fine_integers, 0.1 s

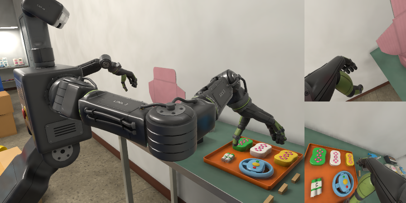R 497 -474 105, 0 0 -100, 86 -51 0, 96, tips 15 -18 120, 21 112 121, 4 113 122, -13 113 118, -28 109 99. L 541 372 166, 18 1 -98, -98 -6 -18, 50, tips 15 -15 124, 21 -79 125, 4 -80 125, -12 -80 122, -27 -82 109. Base. Camera -125 -833 435, 54 80 -26, 81 -58 -8
49660,-47384,10545,27251,15590,-38,9600,1484,-1824,11958,2100,11207,12094,390,11280,12241,-1253,11339,11790,-2781,10898,9910,54074,37214,16552,-21855,20657,-1864,4976,1501,-1466,12421,2099,-7891,12545,413,-7993,12489,-1241,-8022,12164,-2732,-8190,10922,0,0,0

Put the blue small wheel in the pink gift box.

49835,-47432,9036,27255,15586,-36,9600,1492,-1798,12037,2095,11124,12064,390,11243,12270,-1257,11334,11796,-2798,11043,9853,54079,37207,16559,-21857,20659,-1869,4949,1524,-1470,12410,2097,-7881,12515,411,-7973,12484,-1245,-8024,12161,-2713,-8237,10911,-1,2,0
